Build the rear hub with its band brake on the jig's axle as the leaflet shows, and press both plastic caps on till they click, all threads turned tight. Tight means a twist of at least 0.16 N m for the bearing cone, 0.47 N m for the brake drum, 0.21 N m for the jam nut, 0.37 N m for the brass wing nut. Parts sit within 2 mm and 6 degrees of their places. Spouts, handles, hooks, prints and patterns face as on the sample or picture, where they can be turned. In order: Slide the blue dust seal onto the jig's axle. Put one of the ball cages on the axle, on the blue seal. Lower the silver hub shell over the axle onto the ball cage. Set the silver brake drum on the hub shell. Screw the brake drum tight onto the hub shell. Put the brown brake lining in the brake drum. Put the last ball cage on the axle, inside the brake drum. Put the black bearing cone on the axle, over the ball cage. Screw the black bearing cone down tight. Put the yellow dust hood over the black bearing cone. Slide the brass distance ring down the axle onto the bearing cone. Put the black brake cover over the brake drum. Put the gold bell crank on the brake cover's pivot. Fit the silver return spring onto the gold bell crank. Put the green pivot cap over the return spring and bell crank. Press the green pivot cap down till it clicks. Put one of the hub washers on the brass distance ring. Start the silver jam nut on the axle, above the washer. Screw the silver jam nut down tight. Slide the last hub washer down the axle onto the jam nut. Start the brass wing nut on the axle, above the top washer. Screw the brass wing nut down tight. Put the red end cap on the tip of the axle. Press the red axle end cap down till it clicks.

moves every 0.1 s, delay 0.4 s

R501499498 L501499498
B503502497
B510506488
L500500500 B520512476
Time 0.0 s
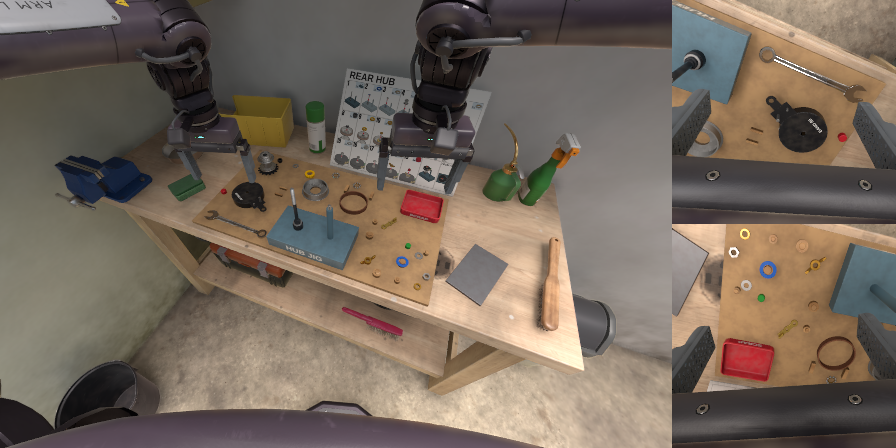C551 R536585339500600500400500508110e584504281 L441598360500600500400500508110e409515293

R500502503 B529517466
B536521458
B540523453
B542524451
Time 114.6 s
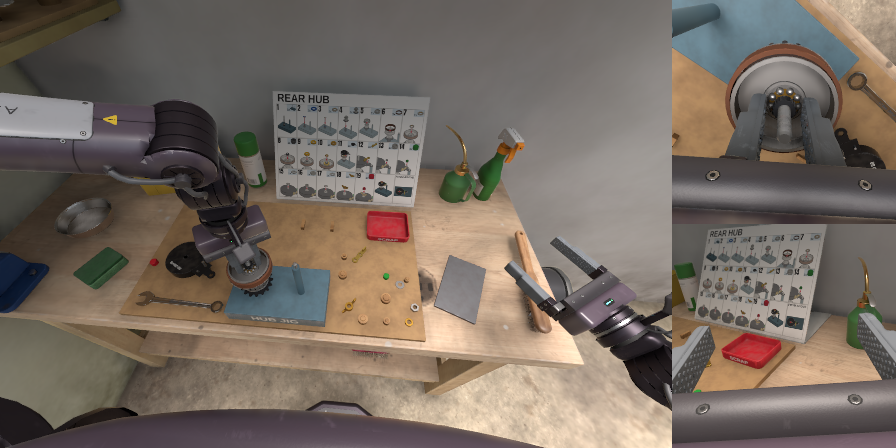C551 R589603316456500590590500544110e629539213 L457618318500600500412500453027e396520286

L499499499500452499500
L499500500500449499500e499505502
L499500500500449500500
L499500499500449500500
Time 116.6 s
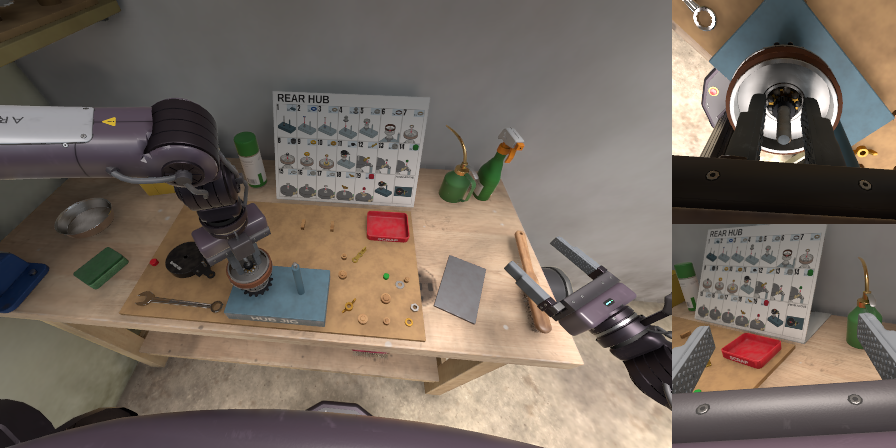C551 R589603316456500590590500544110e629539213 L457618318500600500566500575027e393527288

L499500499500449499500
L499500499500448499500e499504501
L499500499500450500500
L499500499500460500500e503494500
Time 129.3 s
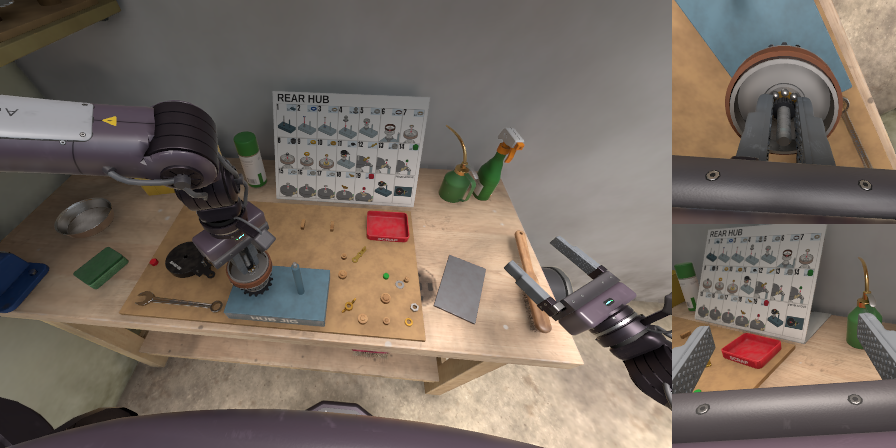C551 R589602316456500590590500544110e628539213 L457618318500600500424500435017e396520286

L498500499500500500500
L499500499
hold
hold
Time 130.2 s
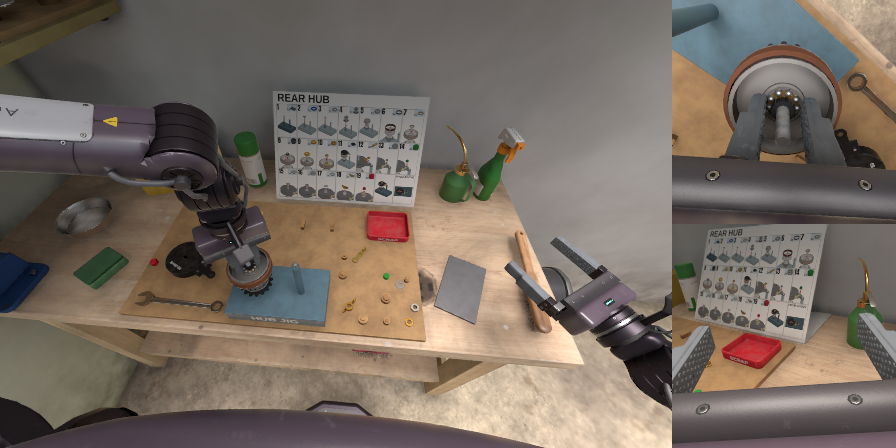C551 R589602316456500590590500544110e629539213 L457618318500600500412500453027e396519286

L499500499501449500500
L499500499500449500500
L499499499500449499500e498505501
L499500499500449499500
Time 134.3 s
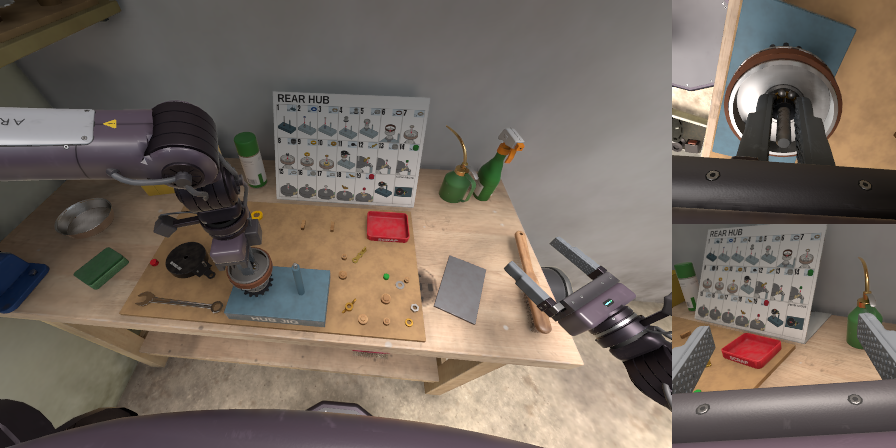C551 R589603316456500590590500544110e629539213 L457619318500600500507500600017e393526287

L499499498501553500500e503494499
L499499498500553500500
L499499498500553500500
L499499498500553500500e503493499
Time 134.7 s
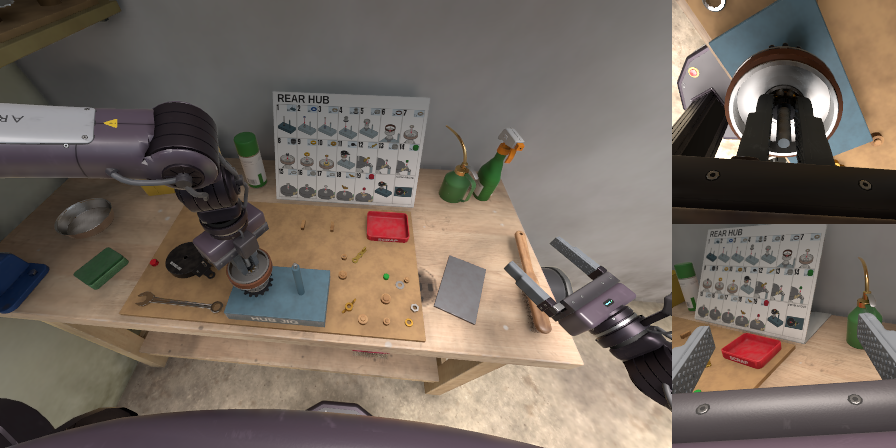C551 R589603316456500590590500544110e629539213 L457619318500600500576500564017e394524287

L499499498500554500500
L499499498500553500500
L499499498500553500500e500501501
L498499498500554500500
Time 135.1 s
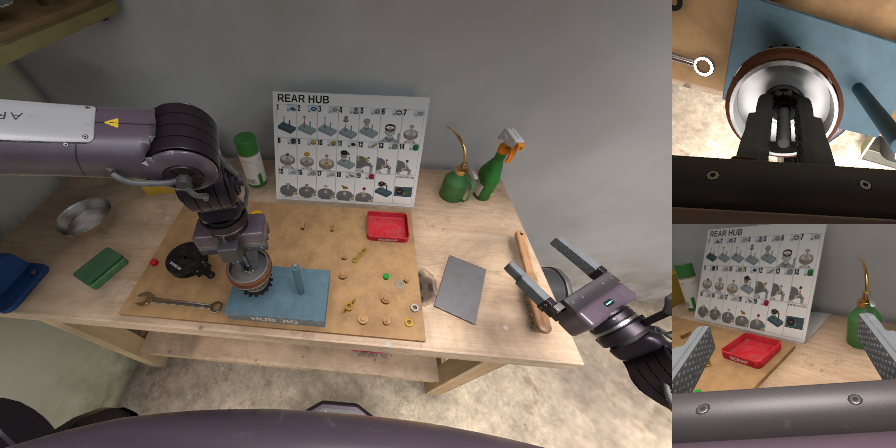C551 R589603316456500590590500544110e629539213 L457619318500600500599500490017e395521287

L498499498500554500500
L499499499500553500500
L500499499500549500500
L500499499500543500500e499504502
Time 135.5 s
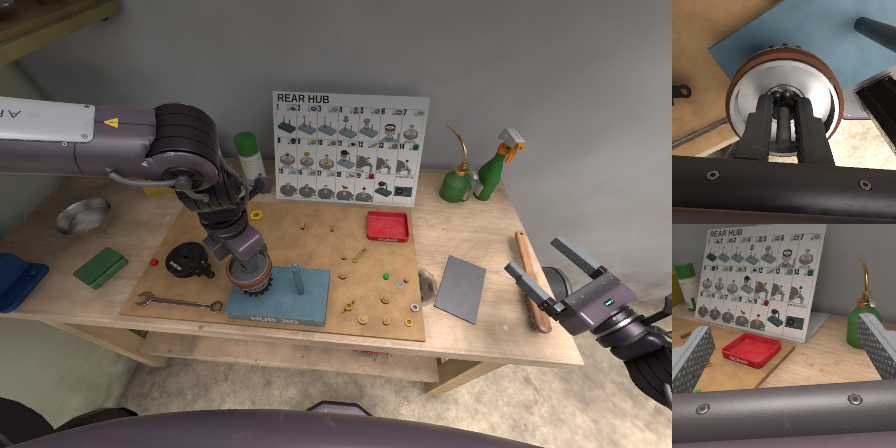C551 R589603316456500590590500544110e629539213 L457619318500600500562500422017e395521286

L499500499500536500500
L499500499500530500500
L499500499500524500500
L499500499500519500500
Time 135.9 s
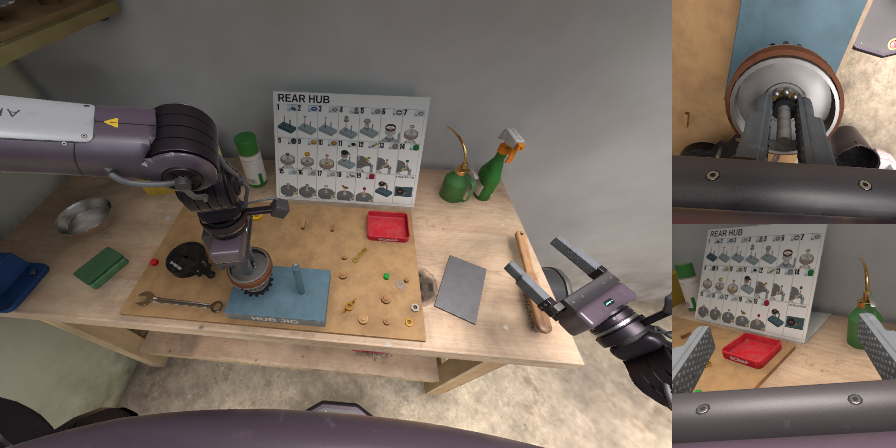C551 R589603316456500590590500544110e629539213 L457619318500600500496500400017e396521287

L499500499500515500500
L499500499500512500500
L499499499500508500500
hold
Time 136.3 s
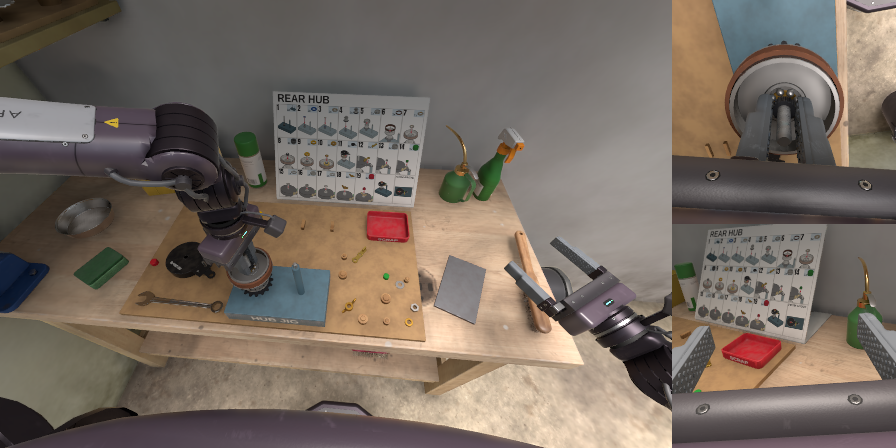C551 R589603316456500590590500544110e629539213 L457619318500600500461500408017e396521287

hold
hold
hold
hold
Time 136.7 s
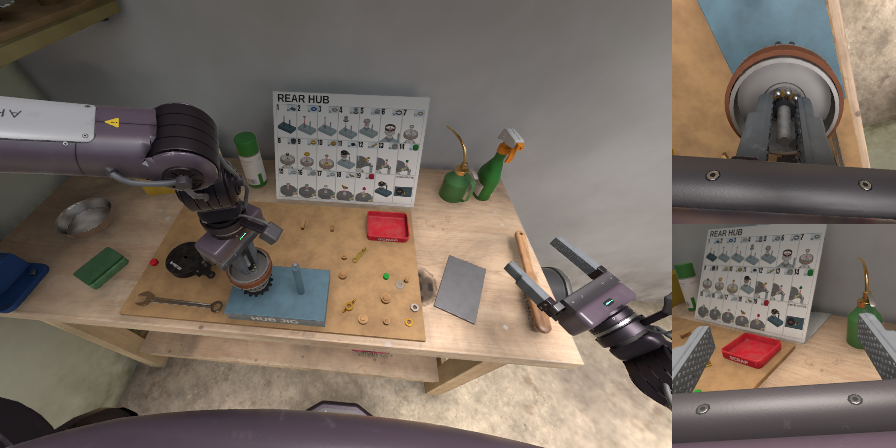C551 R589603316456500590590500544110e629539213 L457619318500600500451500413017e396521287

hold
hold
L499498499500507500500
L499498499500513500500
L499499498500510500500
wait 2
L499499498500501500512
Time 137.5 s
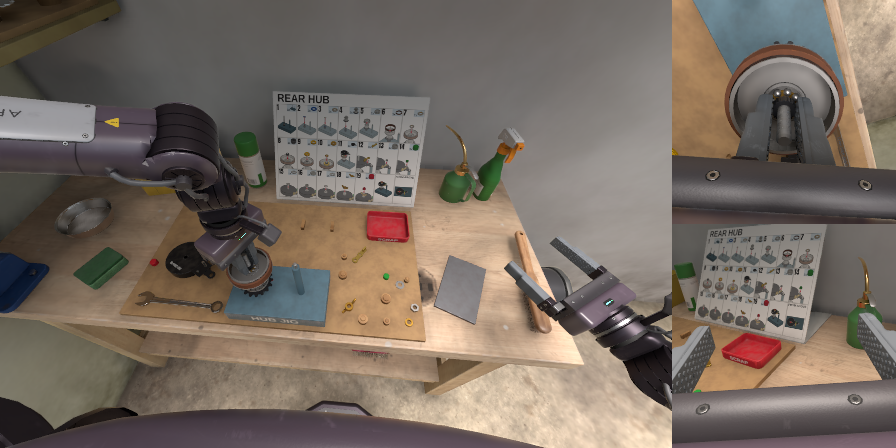C551 R589603316456500590590500544110e629539213 L457619318500600500443500418017e396520287

hold
hold
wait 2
L499499499
hold
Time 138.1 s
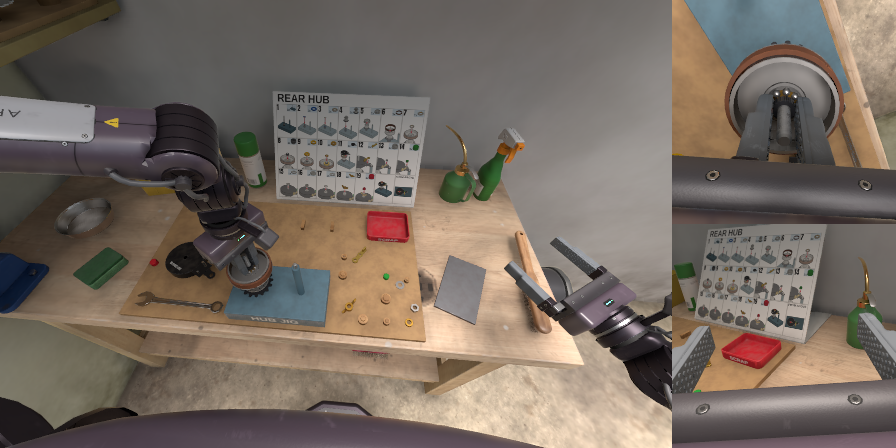C551 R589603316456500590590500544110e629539213 L457619318500600500441500419017e396520286

hold
hold
L499493499
L499484499500500499519
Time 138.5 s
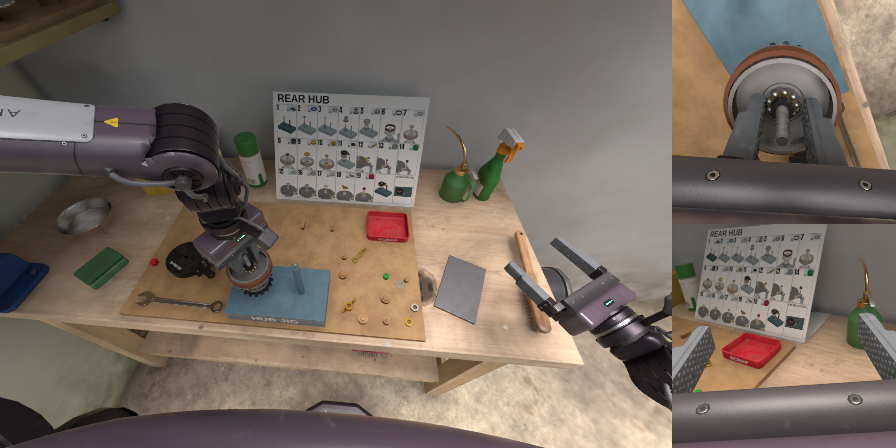C551 R589603316456500590590500544110e629539213 L457618318500600500441500419029e396520287

L499473499
L498465501500499500500e501485489
L497459510500497500500e504482490
L495457520500494500500
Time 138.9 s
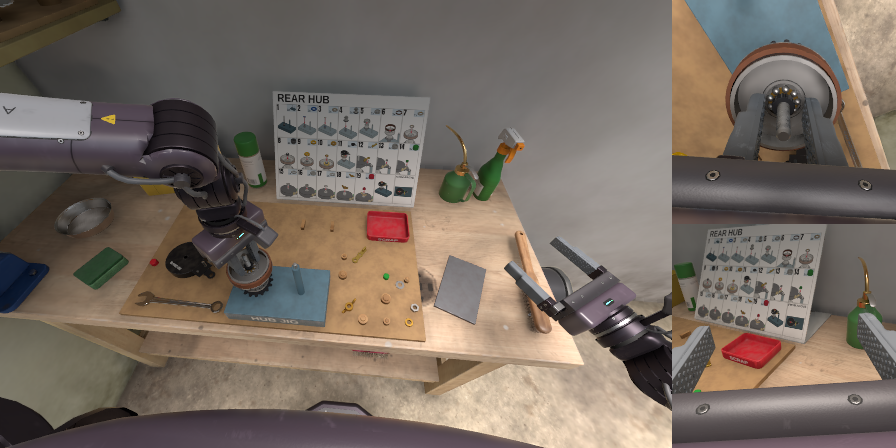C551 R589603316456500590590500544110e629539213 L457615318500600500441500420029e395519285

L491470534500491500500
L487486546500489500500
L485496552500489500500
L486499553500489501500
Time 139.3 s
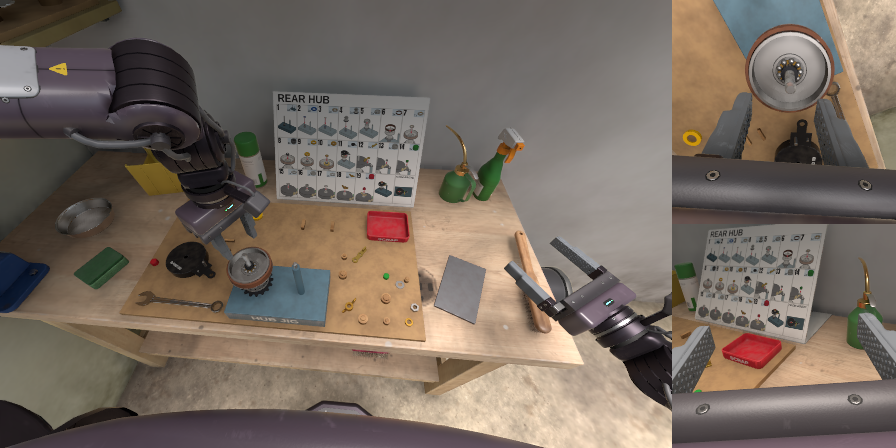C551 R589603316456500590590500544110e629539214 L456598323500600500445500417048e396513281

L486500551500489501500e528499522
L486501551501489500500e529502522
L486506550501489500500
L487514547501489500500
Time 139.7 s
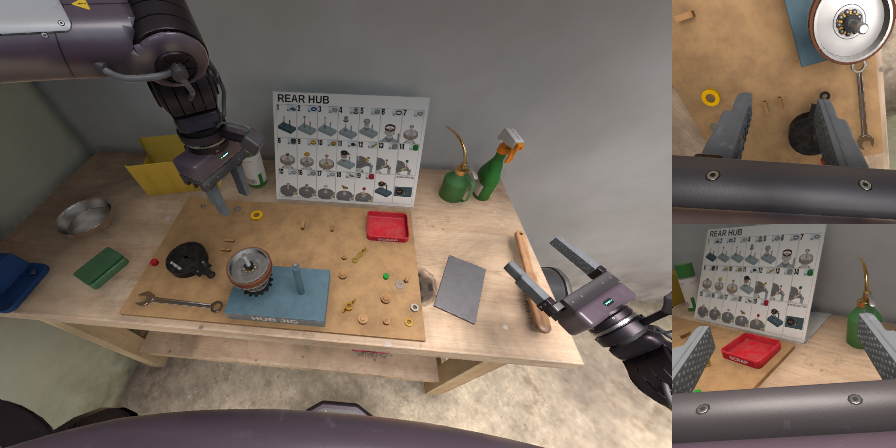C551 R589603316456500590590500544110e629539213 L451594344500600499459499409048e404512287

L489528541501489500500
L490540532501488500500
L492548522501488500500
L494552515501489501500
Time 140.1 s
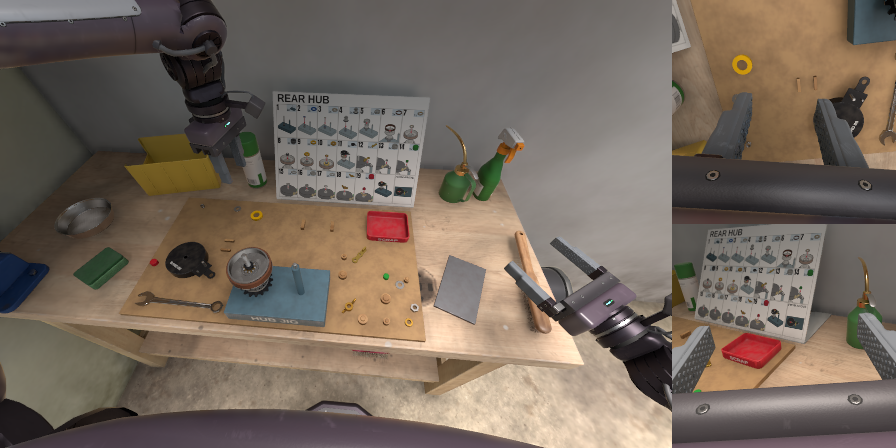C551 R589603316456500590590500544110e629539213 L445597367500600499475499403048e417515298

L496554509501489501500
L498555506501489500500e507540513
L498552503501492500500e506539510
L498546501500495500500e506535508
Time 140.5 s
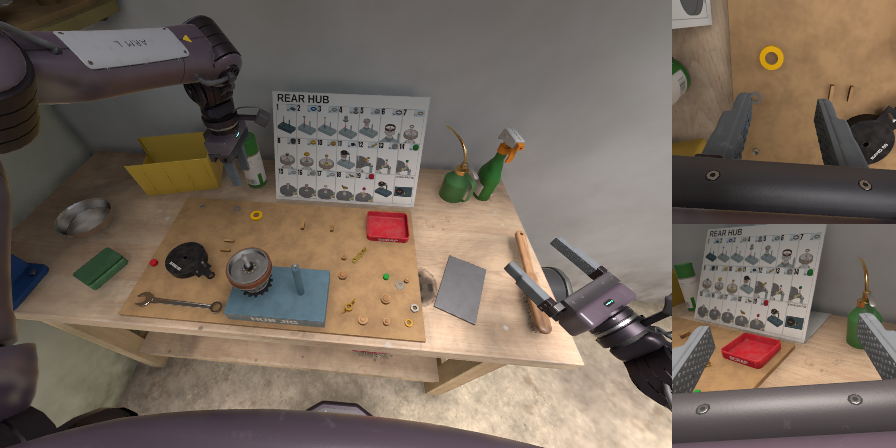C551 R589603316456500590590500544110e629539213 L442616378500600500492500400048e423528306

L498533500501497500500e506529504
L499520499
L499508498
L499501498
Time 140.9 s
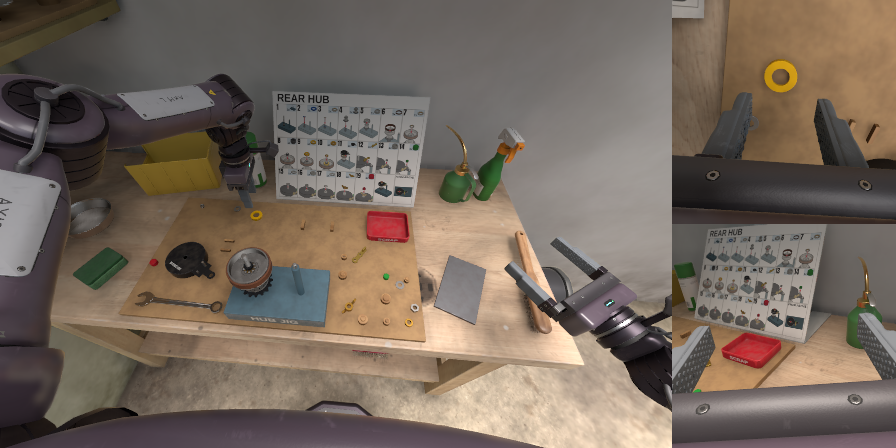C551 R589603316456500590590500544110e629539213 L442639380500600500505500400048e426544310

hold
hold
L499505499
L498511500
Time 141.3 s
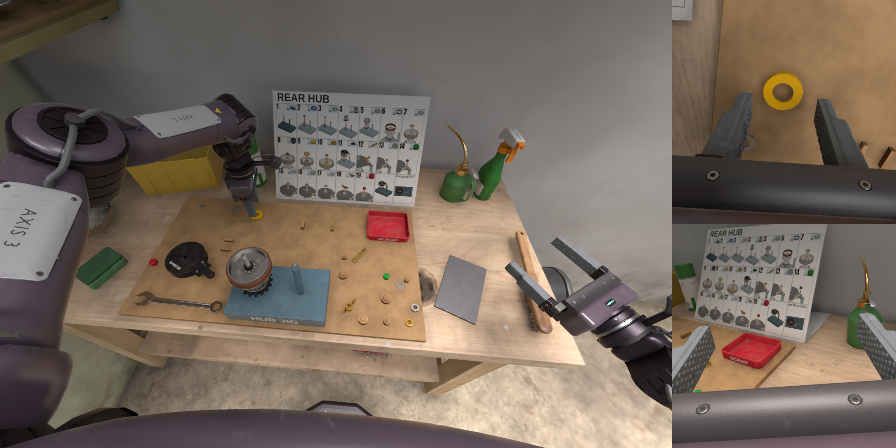C551 R589602316456500590590500544110e628539213 L442644380500600500506501400048e426547311

L498515500499500499500
L499515499
L499512498
L499507498
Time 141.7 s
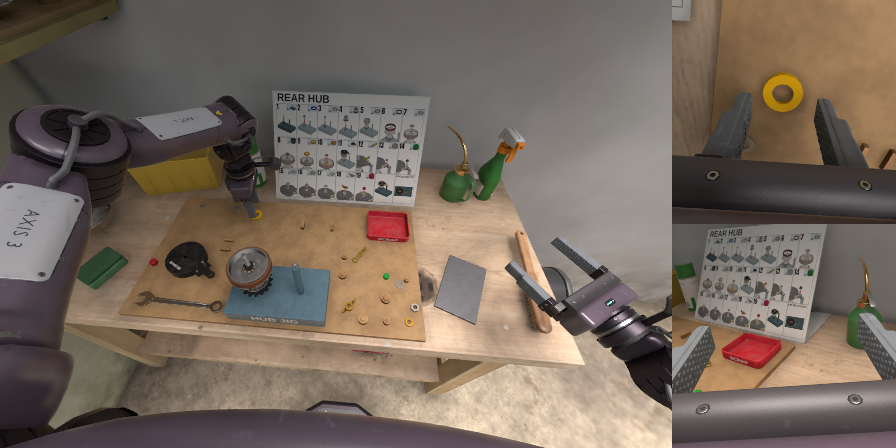C551 R589602316456500590590500544110e628539213 L442647381500600500506500400048e426549311

L499503498
L499501499
hold
hold
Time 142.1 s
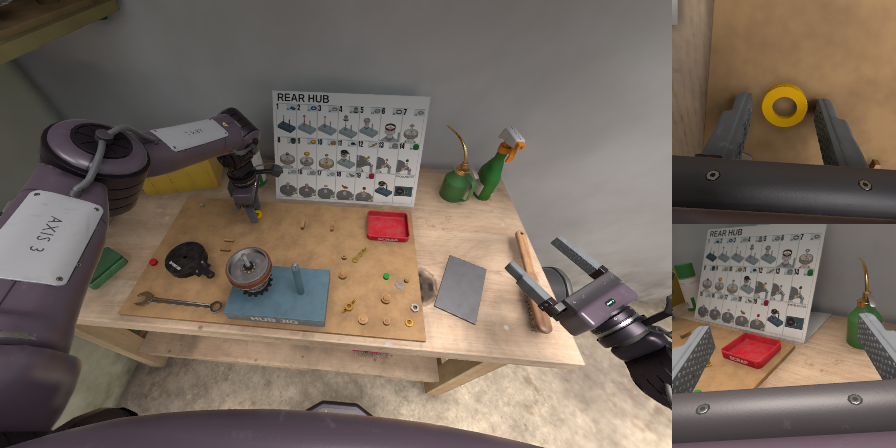C551 R589602316456500590590500544110e628539213 L441652381500600499506499400048e428553312

hold
L498499498501500500484
hold
L499499498500500500500
hold
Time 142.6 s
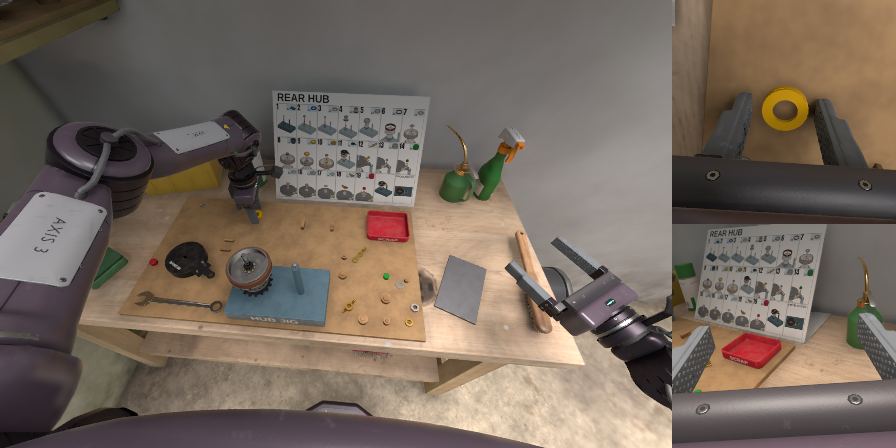C551 R589602316456500590590500544110e628539213 L442652381500600499506499400048e429553312

hold
hold
hold
L499500498500500500496
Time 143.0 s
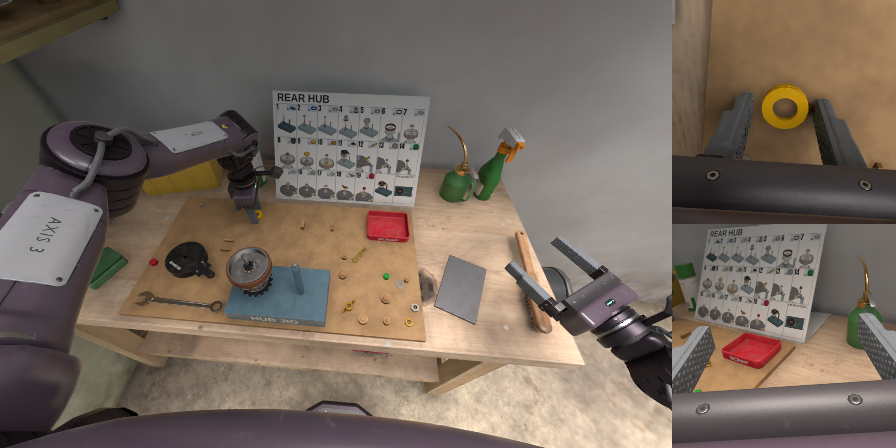C551 R589602316456500590590500544110e629539213 L442652381500600500506500400035e429553312

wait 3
L499494497500500500505
L500486495500499500500
L502476486500495500500
L505470474500489500500
L507466466500482499500
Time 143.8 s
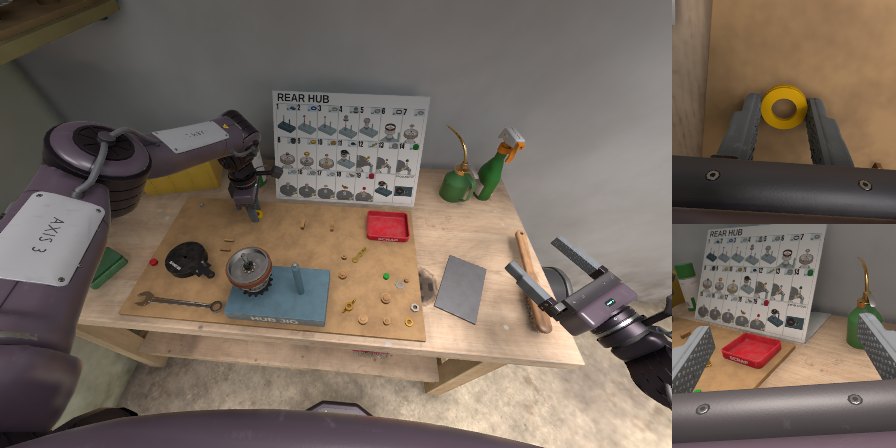C551 R589602316456500590590500544110e628539213 L441652380500600500506500400034e428553312

L509465461500476499500
L510466459499472500500
L510467459499471500500e479478484
L510468459499472500500e484473484
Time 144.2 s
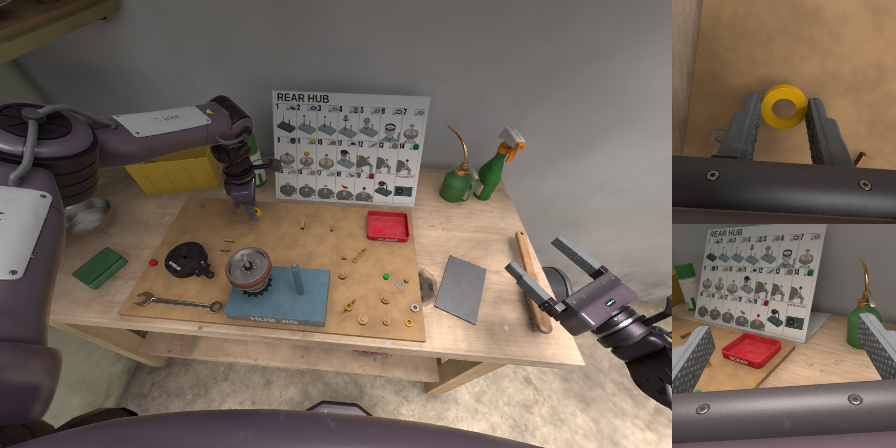C551 R589602316456500590590500544110e628539213 L444640371500600500522500402034e415543307

L510469458499472500500e486474483
L510469457499471500500e488477483
L510469457499471500500e491474482
L511469458499472500500e494473482
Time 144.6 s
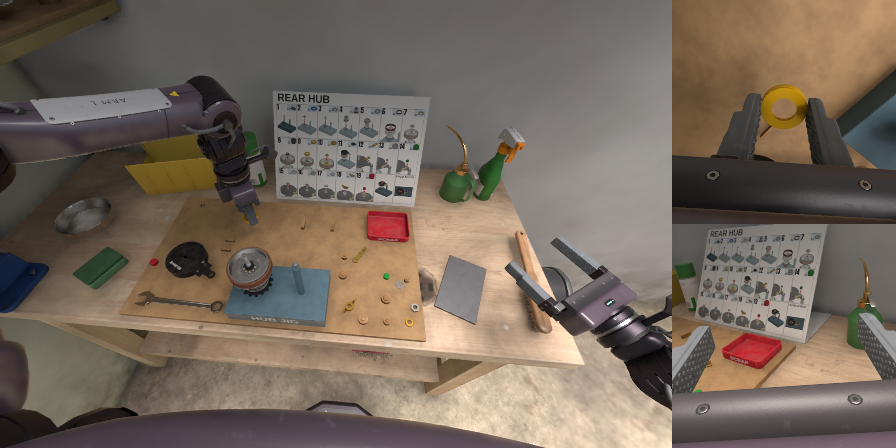C551 R589603316456500590590500544110e629539213 L449625354500600501560501420034e403534299

L510471458499472500500e494475481
L509475460499477500500e495479483
L508481464499484500500e497483485
L506491475499492500500e500488491
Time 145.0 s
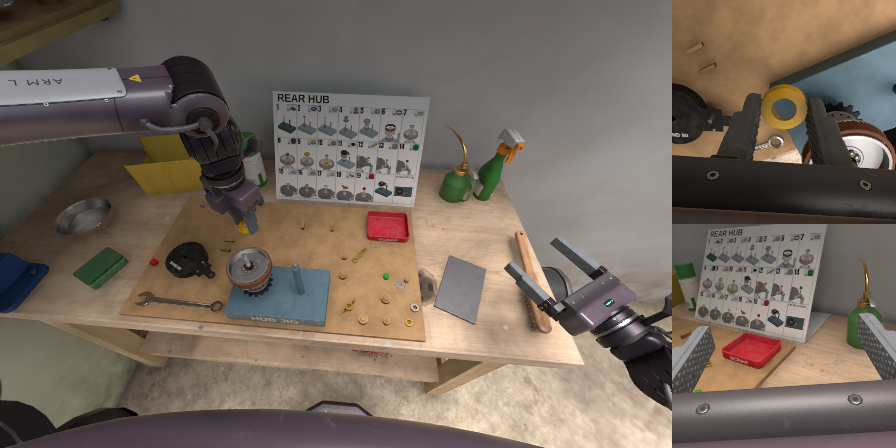C551 R589603316456500590590500544110e629539213 L453611336500600501588501453034e398523290

L504499485499497499500e501494496
L501502493e501497499
hold
L499500499500500500500
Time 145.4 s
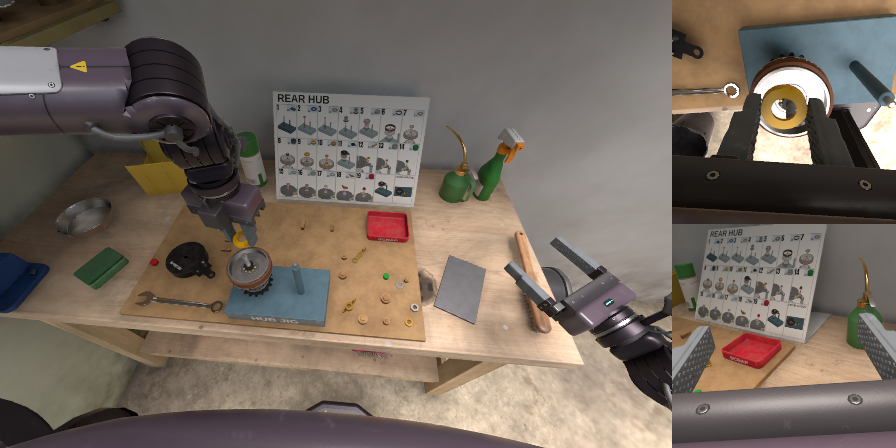C551 R589603316456500590590500544110e629539214 L457603322499600500597501476034e396516284

hold
L499499498
L498501495
L497504492
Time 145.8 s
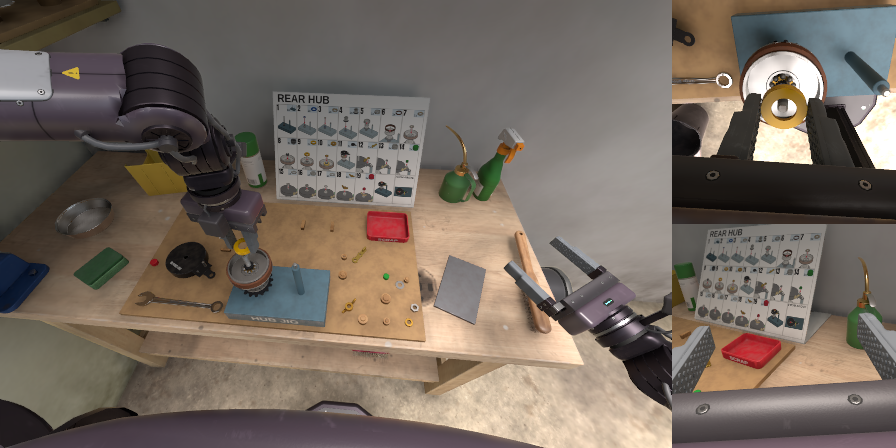C551 R589603316456500590590500544110e629539213 L458604320500600500597500477034e396515283

L497506493
L498507496
L499507498
L499506499
L499506499
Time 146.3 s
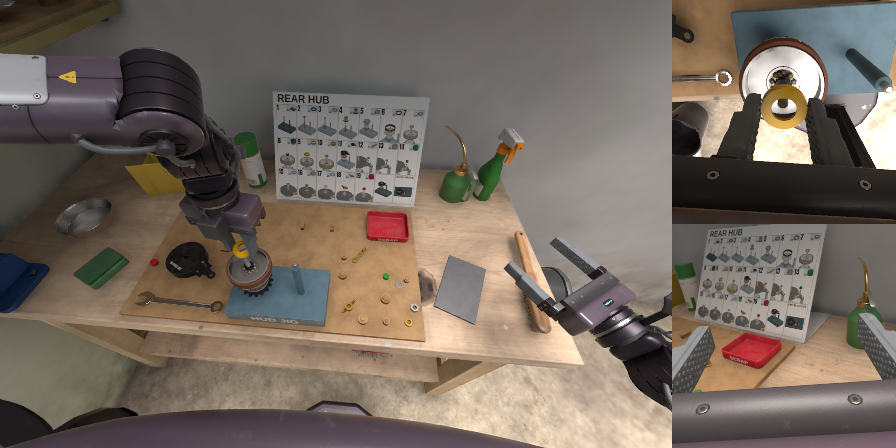C551 R589603316456500590590500544110e629539213 L457605318500600500597500477034e395516282

L499507499
L498510499
L498513499
L499513499
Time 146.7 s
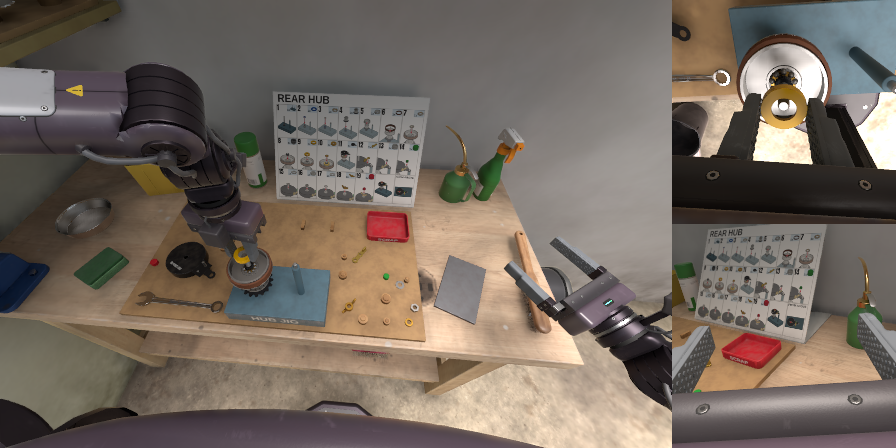C551 R589603316456500590590500544110e629539213 L457608318500600500597500477034e395517283

L499511499
L499508499
L499506499
L499504499
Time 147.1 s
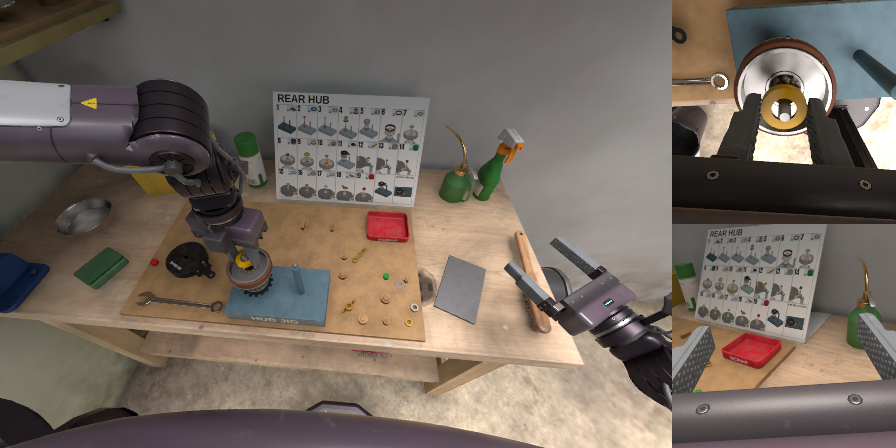C551 R589603316456500590590500544110e629539213 L457614318500600499597500477034e395520285

L499504499
hold
hold
hold
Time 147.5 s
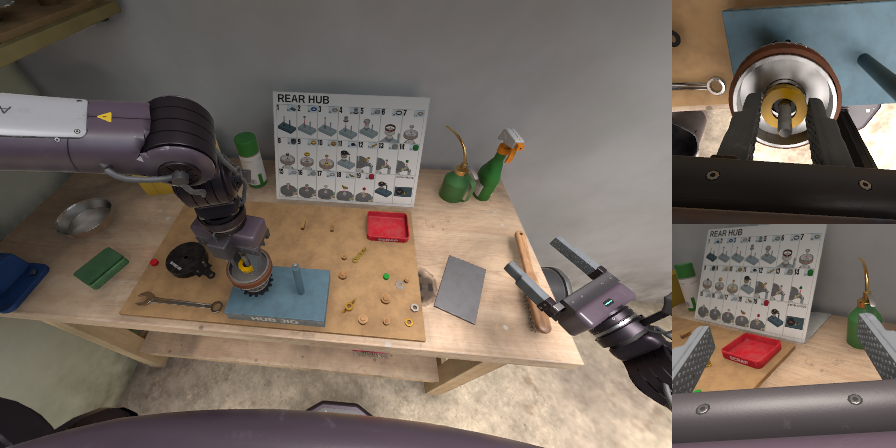C551 R589603316456500590590500544110e629539213 L457617318500600500597500477034e395521286

L499502499500500500506
L499504499500500500511
hold
hold
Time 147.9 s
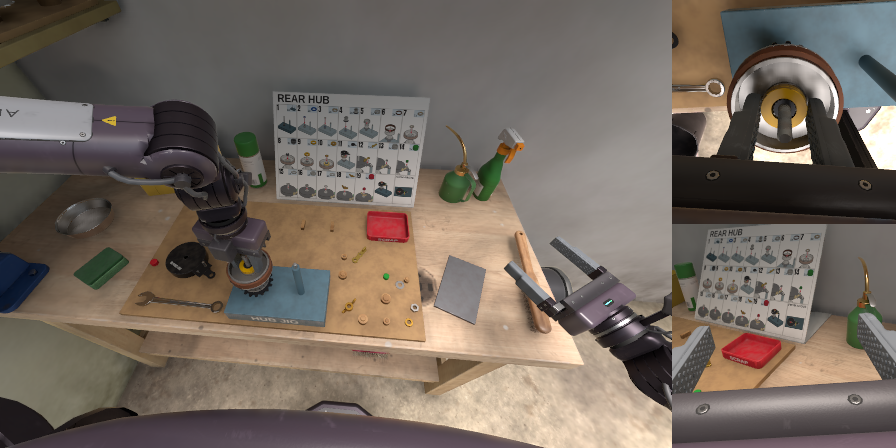C551 R589603316456500590590500544110e629539213 L457618318500600500597500477034e395521287

hold
hold
hold
L499493499
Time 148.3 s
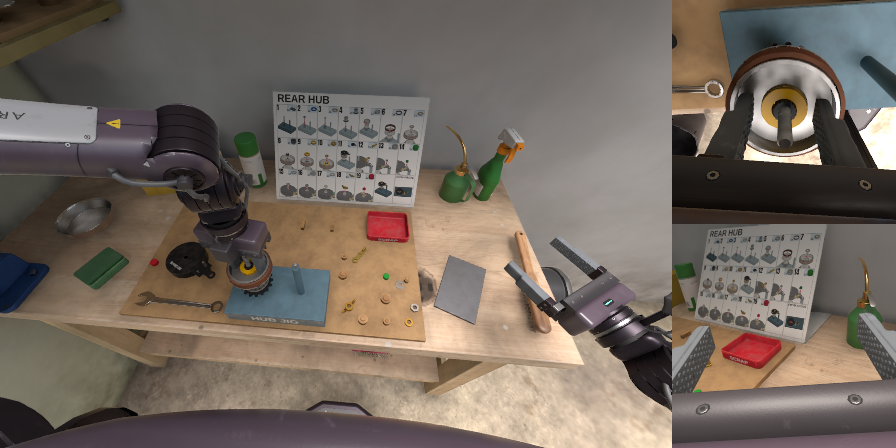C551 R589603316456500590590500544110e629539213 L457619318500600499597500477045e395522287

L499485499500500500486
L501474498500499500500e501487492
L506467497500496500500
L520468494500488500500
L535475491499478500500
L545490490497471500500
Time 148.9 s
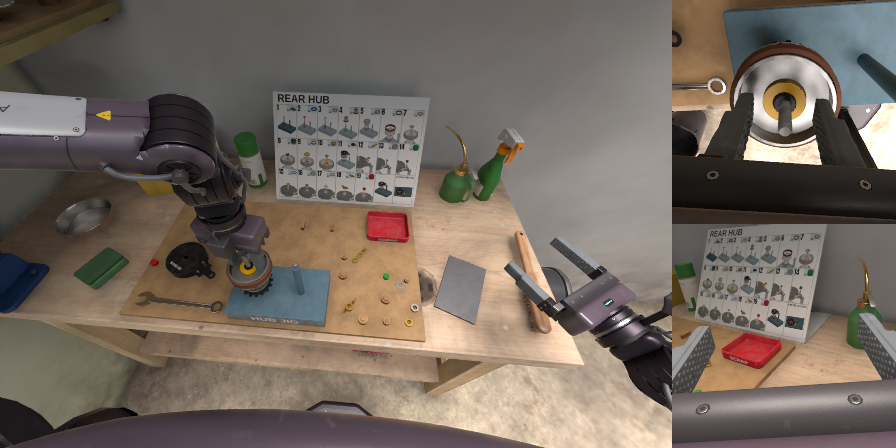C551 R589603316456500590590500544110e629539213 L457613318500600500597500477045e395519285

L548503489497466500500e537497526
L548512489498463499500e536502526
L547515489498463498500e535509525
L545517489498463498500e535514525
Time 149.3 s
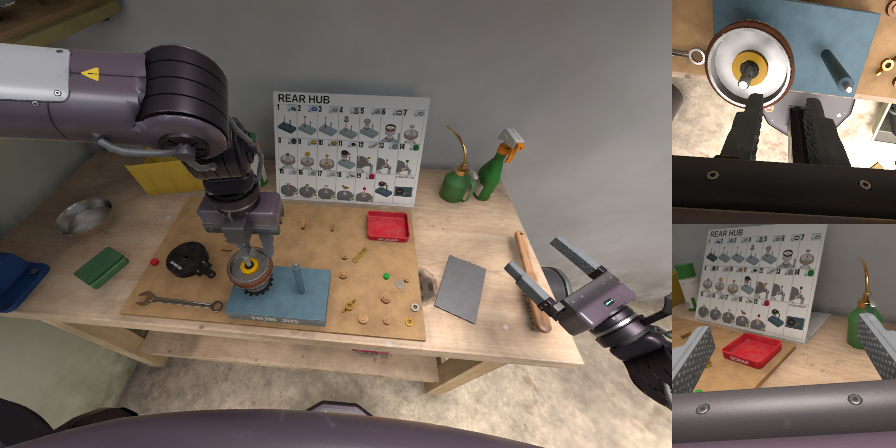C551 R589603316456500590590500544110e629539214 L471603315500600498600500507031e404513289

L545517490498463498500e535516523
L546517490499463498500e536516520
L546518490499464498500e536519518
L546518490499464497500e537520515
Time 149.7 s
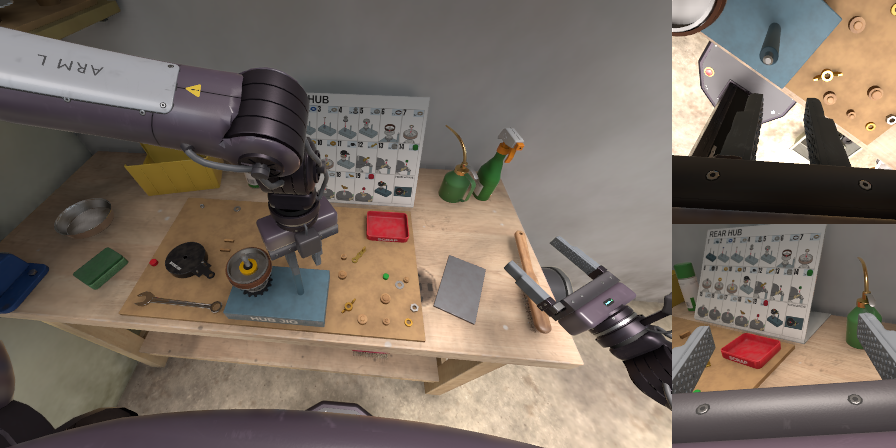C551 R589603316456500590590500544110e628539213 L492609310503600495581501559031e420516300

L545518490500463497500
L544520491500463497500
L542523491500463497500
L539528492500463497500
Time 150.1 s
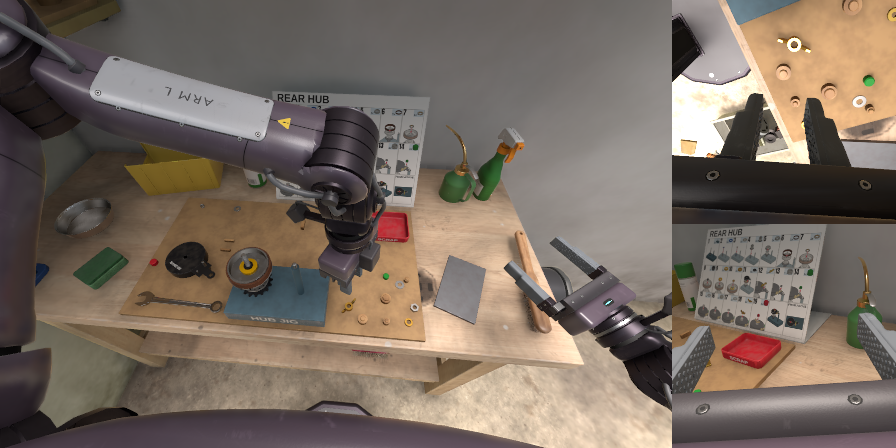C551 R589603316456500590590500544110e628539213 L513617306508600496538500592031e436524308

L535533493501465497500e538528501
L527537495501472498500e535527498
L518538497501480498500e527525497
L509530498501489499500e516521498
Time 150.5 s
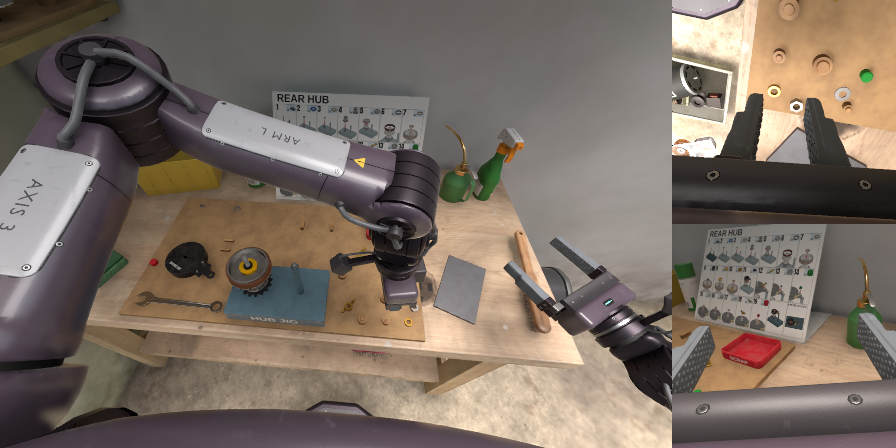C551 R588603316456500590590500544110e628539213 L532628303512599502483500599031e454535311

L501518499501496499500e507513499
L498508499
hold
L499499499500500500500
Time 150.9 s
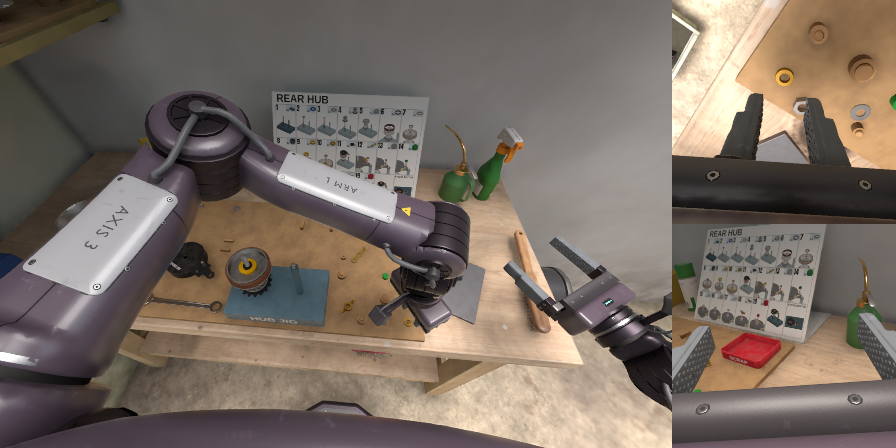C551 R588603316456500590590500544110e628539213 L541643301512599507453500588031e465546310

hold
L499500499
L498504500
L498509500
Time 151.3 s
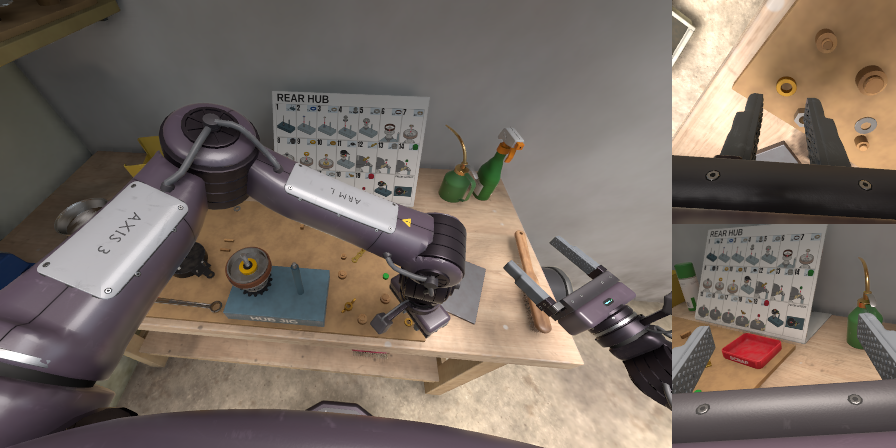C551 R588602316456500590590500544110e628539213 L541645301513599507452500588031e466547310

L498513500
L498514499
L499510499
L499506500
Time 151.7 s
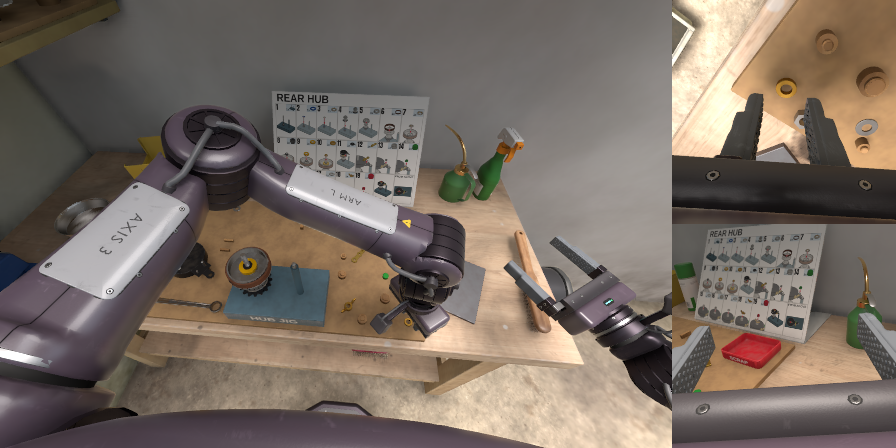C551 R588602316456500590590500544110e628539213 L541647302513599507452500588031e466548310

L499503499
L498501499
L498500499
hold
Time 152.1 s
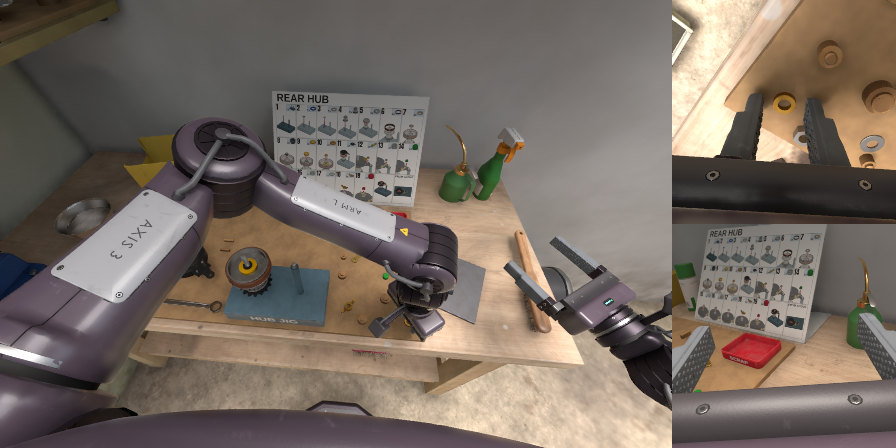C551 R588602316456500590590500544110e628539213 L541652302513599507452500588031e466551310

L499499499500500500480
hold
L500499499
hold
hold
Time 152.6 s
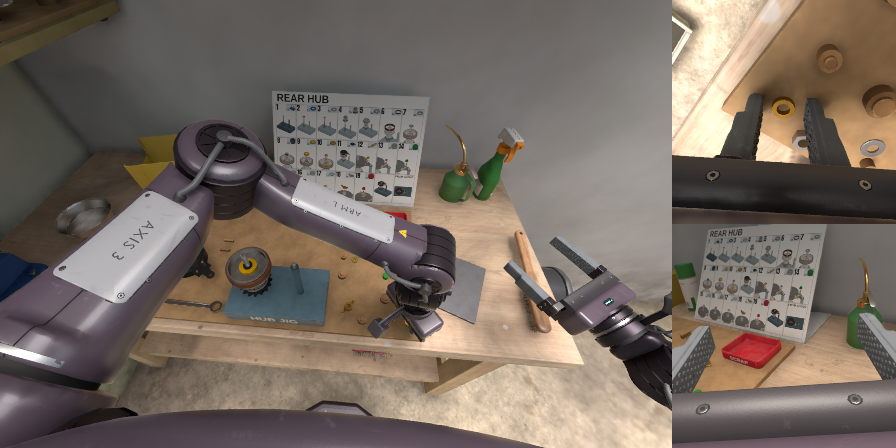C551 R588602316456500590590500544110e628539213 L541653302513599507452500588031e466552310

hold
hold
L499500499500500500493
L499500499500500500504
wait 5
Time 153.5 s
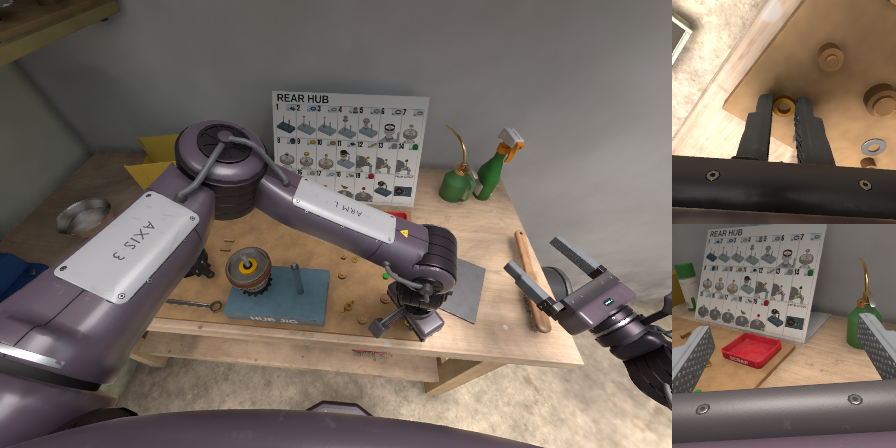C551 R588602316456500590590500544110e628539213 L541653302513599507452500588017e467552310

hold
L498493499500500500492
L495485500
L485475502
L475468504e475478505
L467464506e465474505
L463463506e460476503
L461463506e458478500
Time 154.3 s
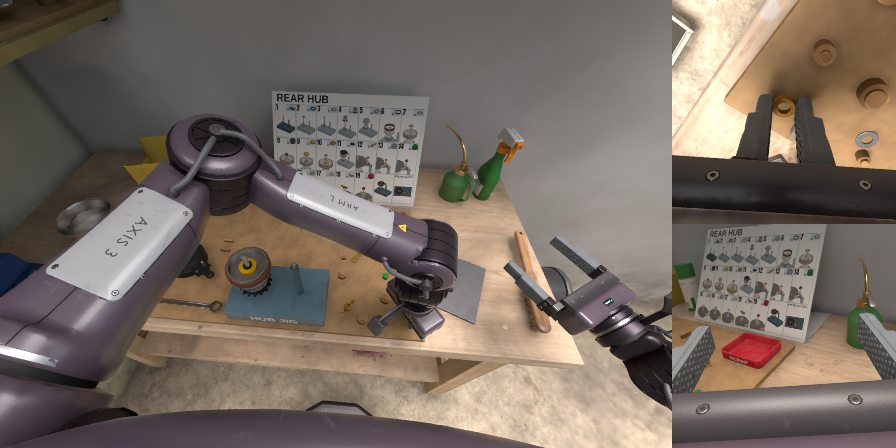C551 R588602316456500590590500544110e628539213 L538647302513599507452500588017e462548311

L460464507e458477496
L460465507
L460465507
L459466507e457472483
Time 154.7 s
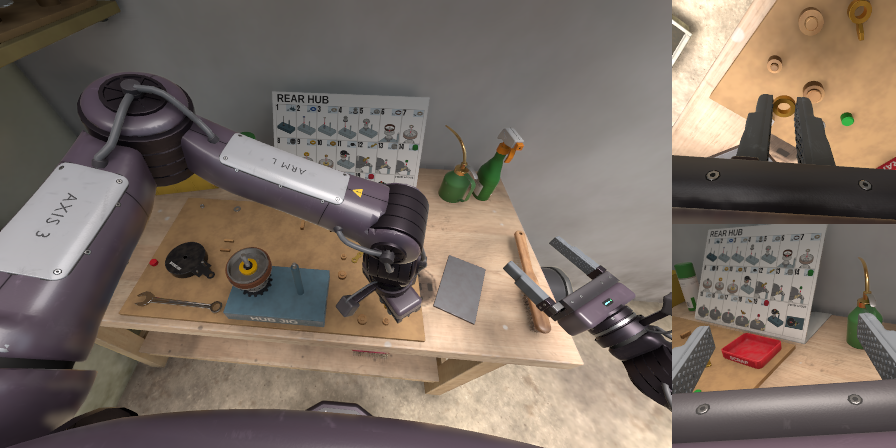C551 R588603316456500590590500544110e628539213 L523631305513599507452500588017e445538312

L458467507e457472478
L457468507e456482477
L455471508e457484473
L453475508e459485468
